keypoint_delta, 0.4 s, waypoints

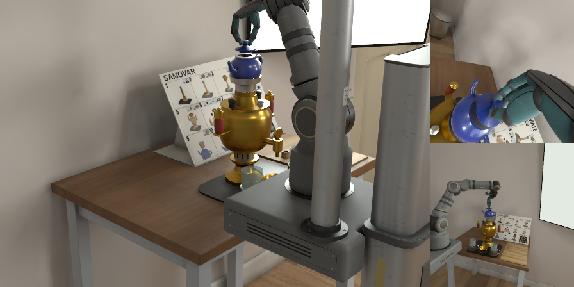R 78 324 1658, -1 100 0, -100 -1 4, 9, tips 14 27 104, 18 50 105, 3 49 105. Base. Camera 730, 0 35 94, 100 1 0

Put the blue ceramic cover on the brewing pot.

R502510496489500510508500509t500507498i500497499m500496498 B500500500
